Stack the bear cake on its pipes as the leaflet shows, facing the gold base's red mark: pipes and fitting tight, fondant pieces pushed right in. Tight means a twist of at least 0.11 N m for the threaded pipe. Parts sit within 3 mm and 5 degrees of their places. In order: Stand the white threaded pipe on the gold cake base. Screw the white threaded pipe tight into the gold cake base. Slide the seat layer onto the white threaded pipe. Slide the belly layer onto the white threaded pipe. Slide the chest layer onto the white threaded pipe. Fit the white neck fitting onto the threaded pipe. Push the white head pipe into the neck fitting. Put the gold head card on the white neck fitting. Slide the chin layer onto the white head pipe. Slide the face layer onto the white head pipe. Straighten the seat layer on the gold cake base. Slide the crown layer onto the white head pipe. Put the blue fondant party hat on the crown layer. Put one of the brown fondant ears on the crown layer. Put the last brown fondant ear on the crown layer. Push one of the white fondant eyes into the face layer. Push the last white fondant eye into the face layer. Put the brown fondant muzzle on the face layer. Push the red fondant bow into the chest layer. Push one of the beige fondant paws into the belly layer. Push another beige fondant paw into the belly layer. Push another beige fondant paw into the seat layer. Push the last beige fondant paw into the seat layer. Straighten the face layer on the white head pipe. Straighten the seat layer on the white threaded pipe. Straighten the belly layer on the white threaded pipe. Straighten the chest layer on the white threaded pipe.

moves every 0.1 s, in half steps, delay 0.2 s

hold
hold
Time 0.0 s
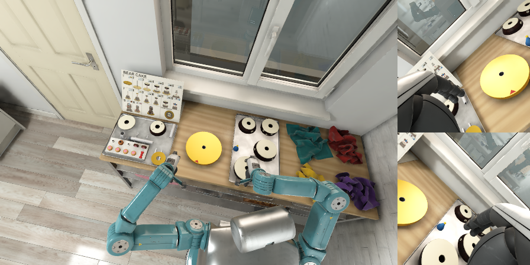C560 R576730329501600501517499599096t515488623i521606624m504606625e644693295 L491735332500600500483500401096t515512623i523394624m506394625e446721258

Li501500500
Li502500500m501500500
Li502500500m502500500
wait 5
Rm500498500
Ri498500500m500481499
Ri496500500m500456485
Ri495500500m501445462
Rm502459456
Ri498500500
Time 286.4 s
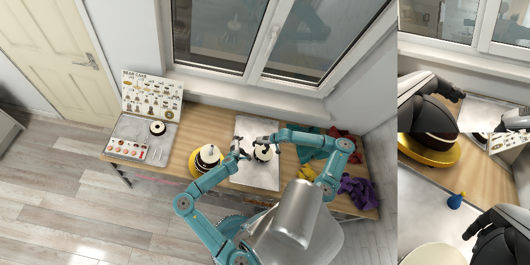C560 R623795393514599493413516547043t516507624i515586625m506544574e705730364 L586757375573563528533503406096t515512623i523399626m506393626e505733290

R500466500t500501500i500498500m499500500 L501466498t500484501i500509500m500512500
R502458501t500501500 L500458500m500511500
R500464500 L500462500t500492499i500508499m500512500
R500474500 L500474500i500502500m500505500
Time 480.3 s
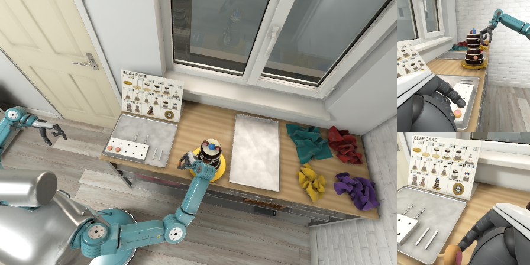C560 R504757345437577505524513596016t515523625i515563626m506544565e495746261 L329761375535575443408514463044t515494624i515413626m506456575e255761342

R619506441533552497500
R614512443533548491500
R605522448532544488500t501506499i501495498
R586526456525536490500i501494498
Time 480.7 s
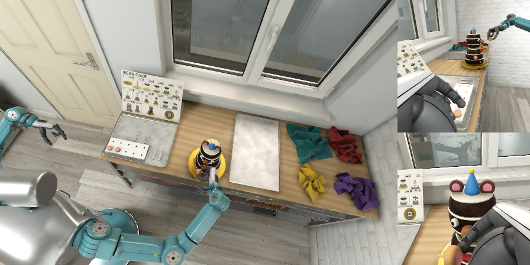C560 R527757335443571542556495583016t515522624i515563626m507544567e494746245 L329761375535575443408514463044t515494624i515413626m506456575e255761342

R560524468517526493500t501507499i501493498m500500499
R533516484510514495500t500508499m500500498
R513508494t500507499
Rt500505499i500496499
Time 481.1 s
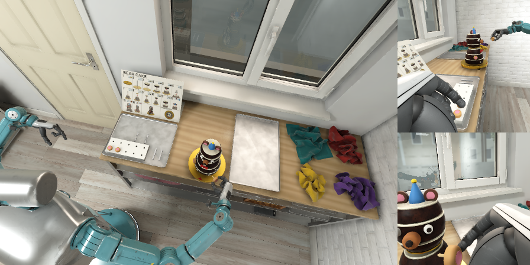C560 R547761326463563568574477563016t516522624i515563625m507544567e491752237 L329761375535575443408514463044t515494624i515413626m506456575e255761342

Rt500504499m500500501
hold
Rm500500502
hold
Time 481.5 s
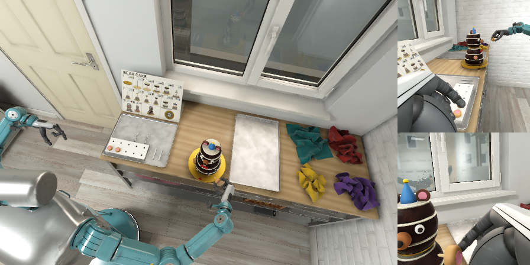C560 R549761326465562570575475561016t516523624i515563625m507544566e491753237 L329761375535575443408514463044t515494624i515413626m506456575e255761342

R497500501
hold
R499500502
hold
hold
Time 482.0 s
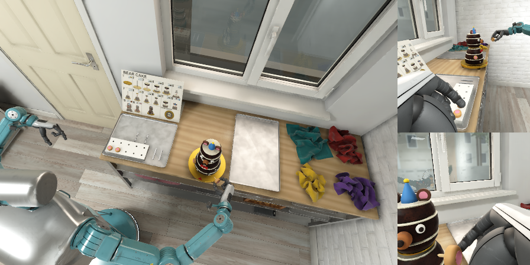C560 R548762326465562570575475561016t515522624i515563625m507544567e491753237 L329761375535575443408514463044t515494624i515413626m506456575e255761342

L500502500
R500510500e499518504 L500510500e504514501
R499528502e495548513 L501526503e507536505
R501546504e495570520 L501542503e509552505
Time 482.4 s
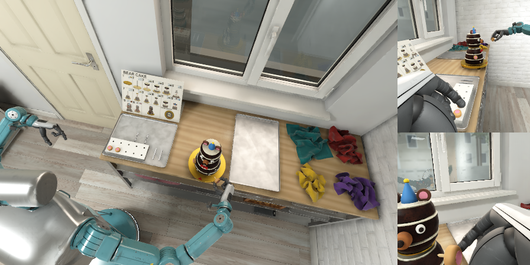C560 R548762326465562570575475561016t515522624i515563625m507544567e491753237 L329762375535575443408514463044t515494624i515413626m506456575e255761342

R501554503e494578521 L501552503497500501500e508560503
R500554500e494576521 L500554500e508560501
R500550500e496568518 L500550500500500500500e506556500
R500542500e496560516 L500544500e506552502
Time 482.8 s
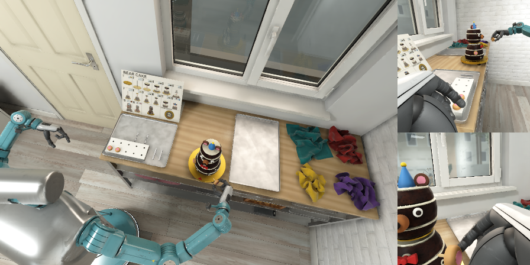C560 R549773326465562570575475561016t515522624i515563625m507544567e489770242 L330773376534574443408513462044t515494624i515413626m506456575e257774343

R500536500e499558515 L501538498e506550502
R499526497e499554515 L499528497e504546506
Re500540513 L499512497e502532505
L498500499503500499500
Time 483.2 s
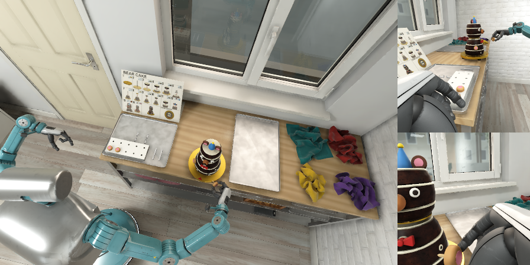C560 R549781326465563570575475561016t515522624i515563625m507544567e489780244 L330781376534575443408513462044t515494624i515413626m506456575e258783343

hold
R499502497500500500500 L501502498
R500504500
hold
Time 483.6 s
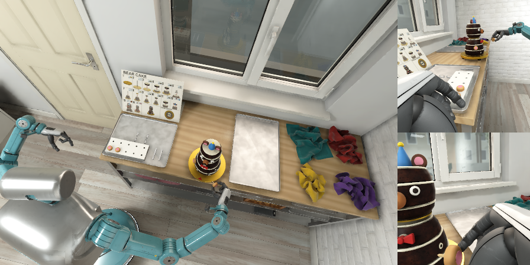C560 R548781326465562570575474561016t515522624i515563625m507544567e489785246 L329781375535575444408515462044t515494624i515413626m506456575e258787344

R504504508
R508510518
R516516533
R522524546501502498500
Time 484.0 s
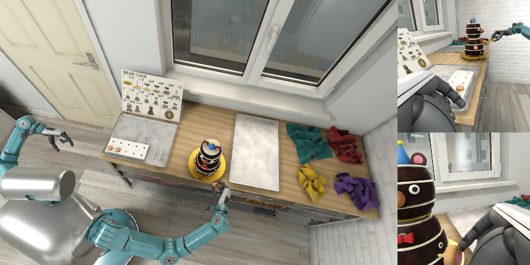C560 R549782327465562570575475561016t515522624i515563625m507544567e489785246 L329781375535575444408514463044t515494624i515413626m506456575e258787343

R526526558
R528528563
R524522551t500506499i501495499
R516516533i501494499
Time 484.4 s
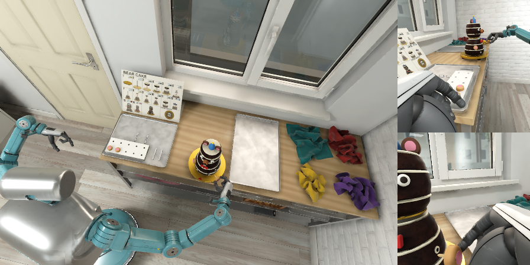C560 R554787338466562570575474560016t515522624i515563625m507544567e491783255 L329781375535575444408514463044t515494624i515413626m506456575e258787343

R509506516i501495499m500500499
Rt500505499
R499500502m499500500
hold
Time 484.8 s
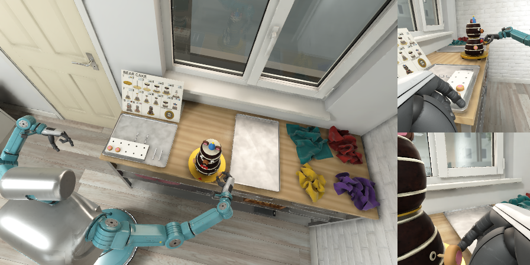C560 R557789344466562570575474560016t515523624i515563626m507544567e493781264 L329781375535575444408514463044t515494624i515413626m506456575e258787343

Rm500500501
R499502502
R496504505498502499500
R493506508497502497500
R493504508
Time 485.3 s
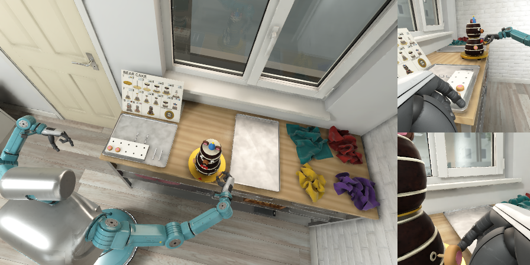C560 R556790344466562570576474560016t515523624i516563626m507544567e493781264 L329781375535575444408514462044t515494624i515413626m506456575e258787343

R493502508
R492502510
R492502510
R495502509
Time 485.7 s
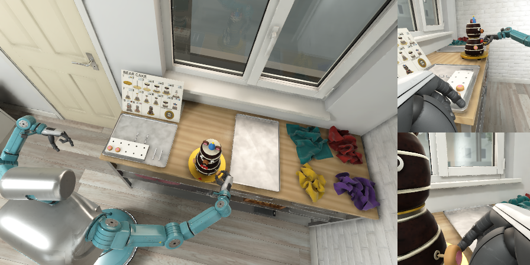C560 R555791346467564570576473560016t515523624i516563626m507544568e492782263 L329781375535575444408514462044t515494624i515413626m506456575e258787343

R495502509
R492502510
R492502510
R493502508
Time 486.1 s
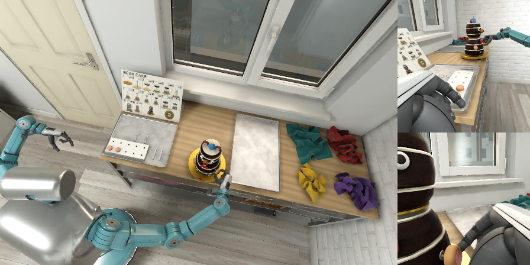C560 R554791348467564570576473560016t515523624i516563626m507544568e492783264 L329781375535575444408514462044t515494624i515413626m506456575e258787343

R495500509
hold
R499500502
hold
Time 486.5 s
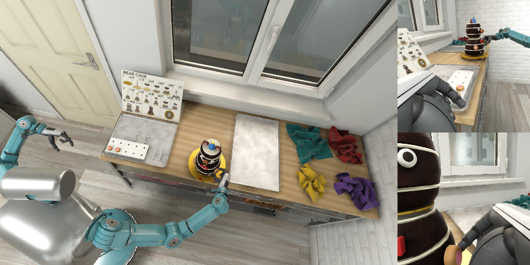C560 R552791350467564570576473560016t515523624i516563626m507544568e491784264 L329781375535575444408514463044t515494624i515413626m506456575e258787343

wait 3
R501500498
hold
hold
Rt501504500i500496499
Rt500502500i500498500
Rt500499500i500501500
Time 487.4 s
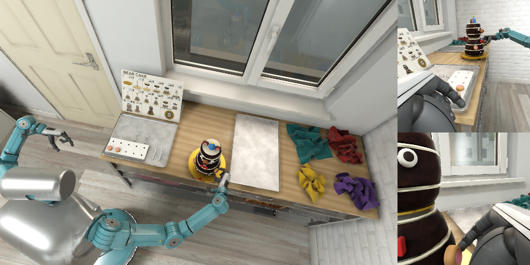C560 R552791350467564570576473560016t515523624i516563626m507544568e491784264 L329781375535575444408514462044t515494624i515413626m506456575e258787343

hold
Rt500498500i500502500
Rt500498500i500502500
Rt500496500i500504500
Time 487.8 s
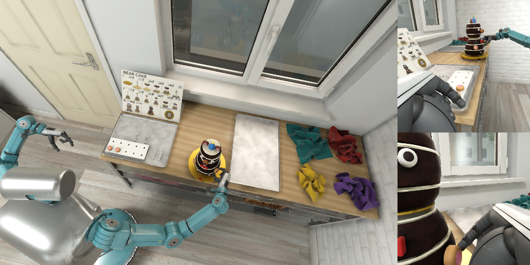C560 R552791350467564570576473560019t515521624i515565626m507544568e491784264 L329781375535575444408514462044t515494624i515413626m506456575e258787343

Rt500495500i500509500m500500502
Rt500498500m500499504
Rt500501500
Rm499500504
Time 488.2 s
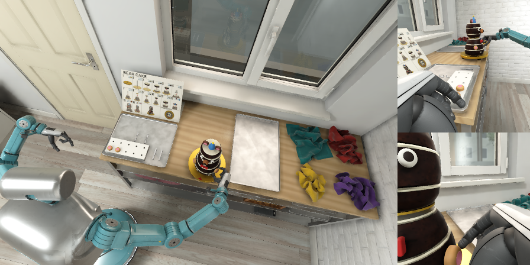C560 R552791350467564570576473560026t515517624i515571626m507544569e491784264 L329781375535575444408514462044t515494624i515413626m506456575e258787343

R502496494t500502500
R505488487t500501500m500500502
R496474475496496501500t500498500i500502499
R478460467492492499500m500500501
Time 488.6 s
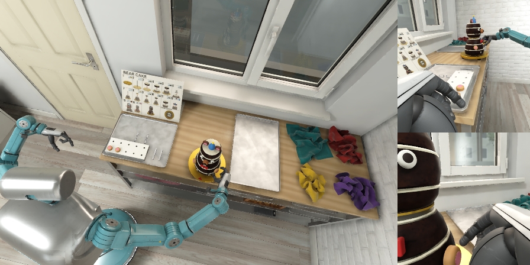C560 R552791349467564570576473560026t515519624i515575626m506544573e492784264 L329781375535575444408514462044t515494624i515413626m506456575e258787343

R451452465489486496500i500502500
R423450471483478494500
R402452478479472493500
R388454481477468492500
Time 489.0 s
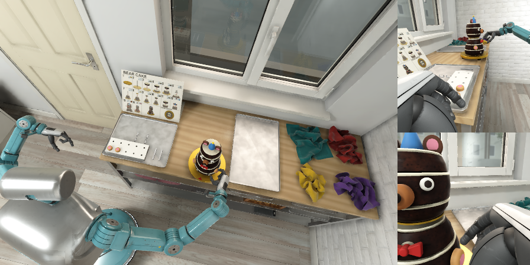C560 R543781342463570561569477569029t515517624i515577626m506543574e493781254 L330781375535575444408514463044t515494624i515413626m506456575e258787343

R381458487477464492500
R377462492478462490500
R374466497479460488500
R372470501481460487500
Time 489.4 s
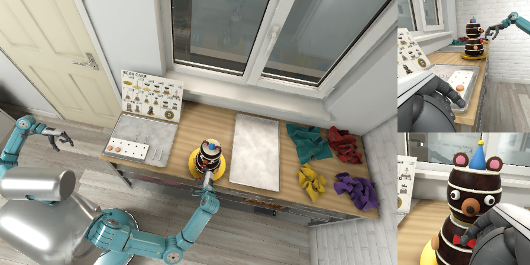C560 R521773338457580541551484584029t515517624i515577626m506543574e493777248 L329781375535575444408514463044t515494624i515413626m506456575e258787343

R371474505484458486500
R368478508485456484500
R366482514487456483500
R367486516490456481500
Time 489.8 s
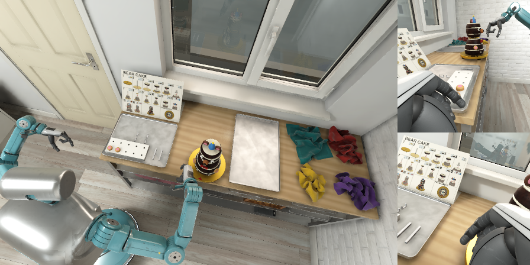C560 R494768338458589516523493597029t515517624i515577626m506543574e496770248 L329781375535575444408514463044t515494624i515413626m506456575e258787343

R372492520493458483500
R379494525496460482500
R380498527499462480500
R377504530501462479500
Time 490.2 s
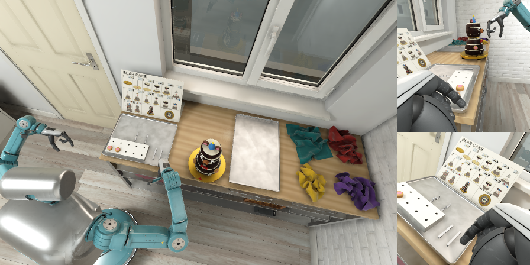C560 R466766340469595498492499600029t515517624i515577626m506543574e498766261 L330781375535575444408514463044t515494624i515413626m506456575e258787343

R375510534503462480500
R376514537506462479500
R379520542507464479500
R380524544510468478500
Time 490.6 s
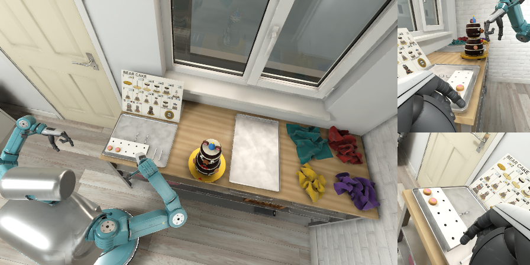C560 R440767347487599492464502593029t515517624i515577626m506543574e495767286 L330781375535575444408514463044t515494624i515413626m506456575e258787343

R383528547514470479500
R386532551516470480500
R389538554517472481500
R392544557519476481500
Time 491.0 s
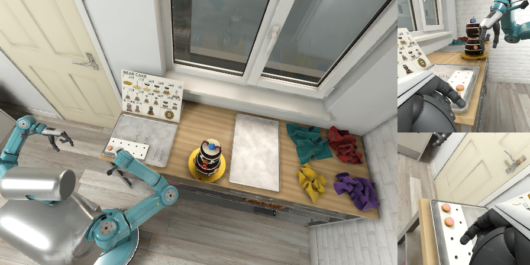C560 R415773357505600499443503582029t515517624i515577626m506543574e482766309 L329781375535575444408514463044t515494624i515413626m506456575e258787343

R402548561519478483500
R414550563520482486500
R424554564519484490500
R430558566519486490500
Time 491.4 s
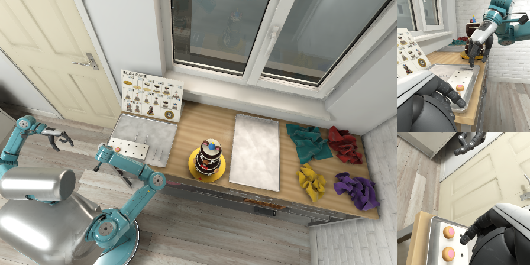C560 R394782369518597514430503571029t515517624i515577626m506543574e465767324 L329781375535575444408514463044t515494624i515413626m506456575e258787343

R446552557515490493500
R466538541512494496500
R486520522
R497508509
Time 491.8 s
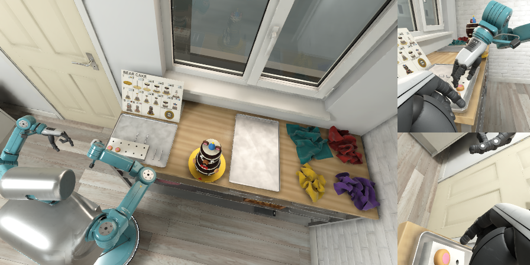C560 R380793382524593527424501565029t515517624i515577626m506543574e453770330 L329781375535575444408514463044t515494624i515413626m506456575e258787343

hold
R502500501500500500500
R500500500
R503510503
R507524509
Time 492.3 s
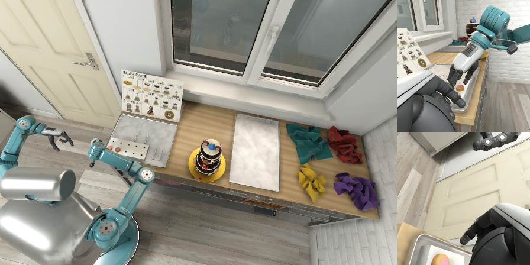C560 R379794384524593529423500564029t515517624i515577626m506543574e451771330 L329781375535575444408514462044t515494624i515413626m506456575e258787343

R510538512
R514546515
R512540515
R507528509
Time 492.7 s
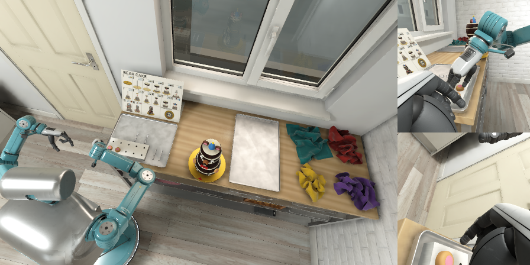C560 R380799385524593529423500564029t515517624i515577626m506543574e452773329 L329781375535575444408514462044t515494624i515413626m506456575e258787343

R503514503
hold
Rt501504500i500496500
Rt501505500i500495500
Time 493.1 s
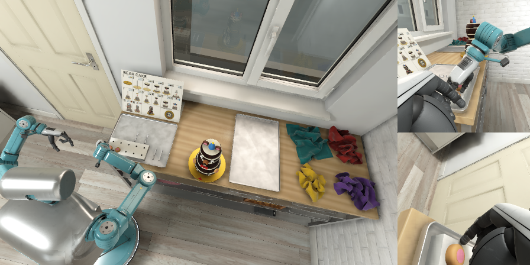C560 R382805388524593529423500564029t515517624i515577626m506543574e452776328 L329781375535575444408514462044t515494624i515413626m506456575e258787343

R501504503i500494500
Rt501505500i500499500
Rt501505500
hold
Rt501505500
Rt501505500
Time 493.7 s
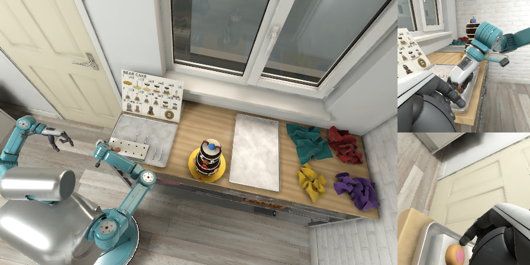C560 R382805388524593529423500564023t514521624i515575626m506543574e452776328 L329781375535575444408514463044t515494624i515413626m506456575e258787343

Rt501505500
Rt501505500
Rt502505500
Rt502505500
Rt502506500
Rt502506500
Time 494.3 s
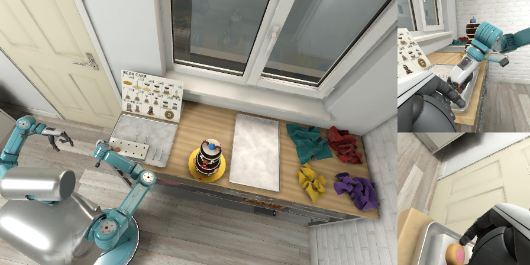C560 R382805388524593529423500564020t513525625i515575626m506543574e452776328 L329781375535575444408514463044t515494624i515413626m506456575e258787343

Rt502506499
Rt502506499
Rt502507499
Rt502504499i500495499
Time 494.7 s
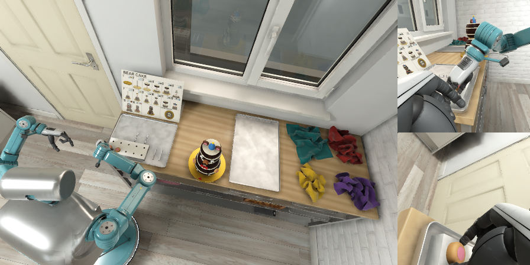C560 R382805388524593529423500564016t513529625i515576626m506543574e452776328 L329781375535575444408514463044t515494624i515413626m506456575e258787343

Rt502507498i500491498m500500497
hold
Rm500500497
Ri501493499m500500497
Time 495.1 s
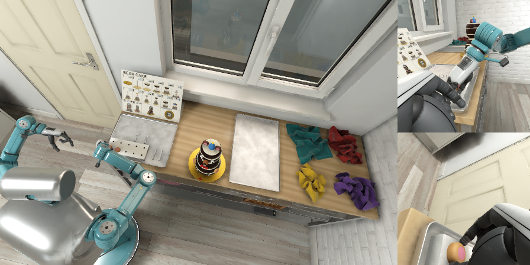C560 R382805388524593529423500564014t513530624i515574625m506544573e452776328 L329781375535575444408514462044t515494624i515413626m506456575e258787343

Rt502507499i501494500m500500497
hold
Rm500500497
hold
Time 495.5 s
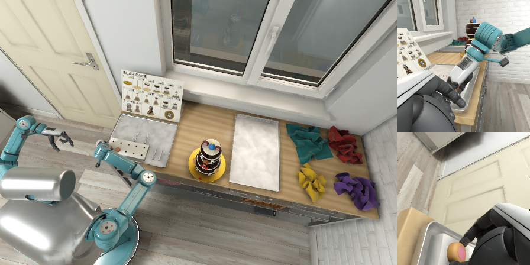C560 R382805388524593529423499564012t514531624i515572625m506544569e452776328 L329781375535575444408514463044t515494624i515413626m506456575e258787343

R500498500i501495499m500500497
R502488501
R502472501t501506498i501496499m500501498
R508460496504504501500t500503499i500498500
R527454489510514508500t500502499m500500501
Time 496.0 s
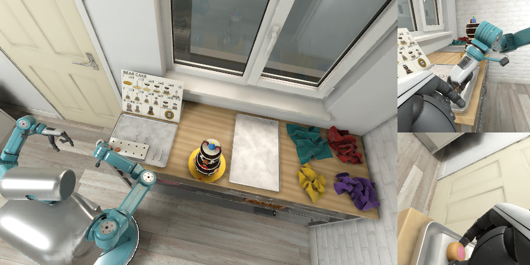C560 R382804388524593529423500564012t515531625i515572625m506544565e452776328 L329782375535575444408514462044t515494624i515413626m506456575e258787343

R553458483519526513500m500500502
R579470475529540519500t500503499i500495499m500500503
R594480470534548525500t500504499 L500500500
R599490467537552526500t500505499i501495499
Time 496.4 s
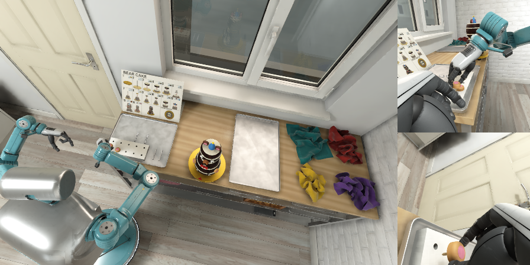C560 R388795386522592534430491571013t515531624i515573626m506544566e458775326 L329781375535575444408514462044t515494624i515413626m506456575e258787343

R601494466537554526500t500506499i501494499e553550417
R599496465537552526500t500507499m500500499
R599498467538552524500t500507498i500493499m500500498
R599500467538554524500m500500497
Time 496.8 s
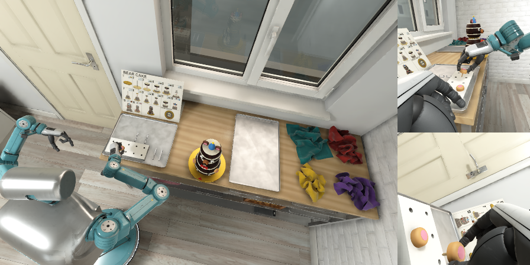C560 R409791380520585550465459584012t514531624i515572625m506544567e472786309 L329781375535575444408514462044t515494624i515413626m506456575e258787343

R601502468537554526500i501493499e514540418
R603504467539556527500e511532423
R605506467541558527500e501530430
R603508469539556527500e496528441
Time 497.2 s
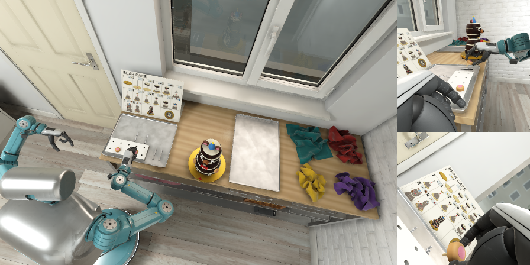C560 R430790373526573563508434574012t514532624i515572625m506544565e477795291 L329781375535575444408514462044t515494624i515413626m506456575e258787343

R600510470537554526500e492524452
R598512469537554526500e487522464
R597514471537554526500e485520476
R597516473537554526500e479524482
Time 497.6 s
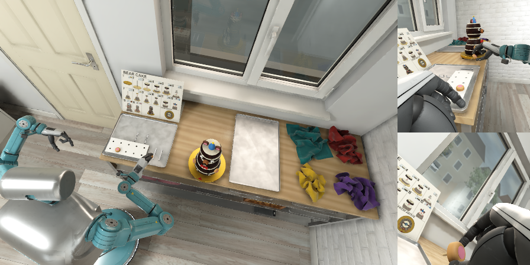C560 R455791366540559570551422537012t514532624i516572625m506544564e477802275 L329781375535575444408514462044t515494624i515413626m506456575e258787343

R597516473537554526500e457538483
R597518473536554525500e436550483
R599520472535556527500e427550495
R604524471539558529500e425544514
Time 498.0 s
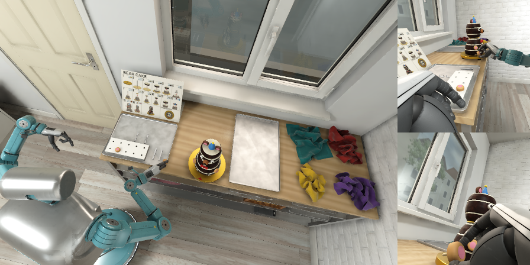C560 R474793360554550567570429497012t514532624i516572625m506544564e473806272 L329781375535575444408514462044t515494624i515413626m506456575e258787343

R604526471539558529500e434534530
R599528474537554528500e440522542
R585528477532546524500
R561524484524534517500
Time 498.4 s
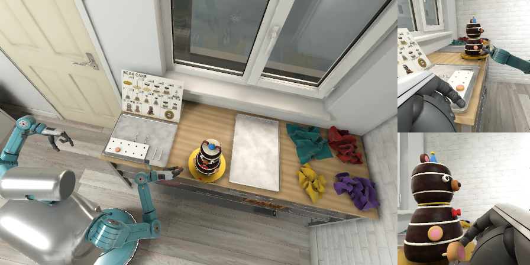C560 R497796353569546555572452450012t514532624i516572625m506544564e458815273 L329782375535575444408514462044t515494624i515413626m506456575e258787343

R537516492515522512500
R518508498506510506500t501505499i500494499m500501499
Rt501503500i500496499m501500500
Rm500500502
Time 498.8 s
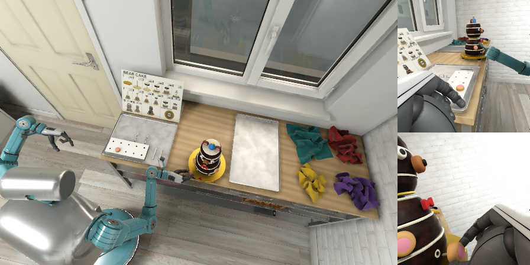C560 R511801349576546545560473425012t514532624i516572625m506544564e453816280 L329781375535575444408514462044t515494624i515413626m506456575e258787343

Rm500499503
hold
Ri500497500m500500502
R501500503
